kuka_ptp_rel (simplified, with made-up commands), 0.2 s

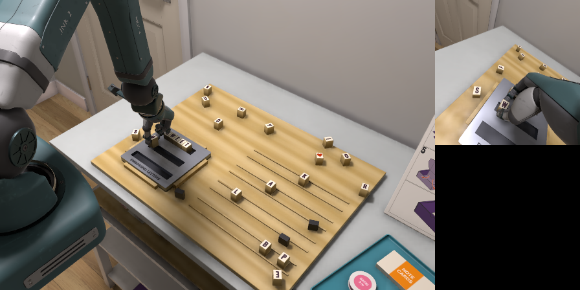R joints -26 57 114 -17 29, 480 233 860, -24 21 -95, 97 4 -24, 9, tips 15 30 125, 15 64 125, 7 44 71. Torso joints 791. Base. Camera -41 -484 1627, 54 50 -68, 67 -74 -1

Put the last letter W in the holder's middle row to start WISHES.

PTP_REL {A1 -0.11, A2 1.22, A3 1.27, A4 -5.86, A5 0.04}
GRIP(0.0)
